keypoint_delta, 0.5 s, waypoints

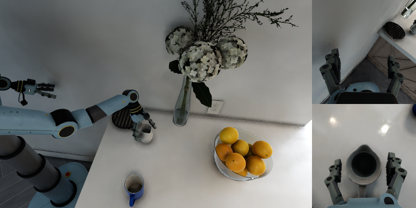R -27 766 513, 37 84 -40, -74 0 -67, 100. L -572 674 732, 77 54 34, 52 -21 -83, 104. Camera 819, 2 72 70, 100 -3 0

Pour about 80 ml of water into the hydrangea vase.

R468429523496501511517499503 L499500500
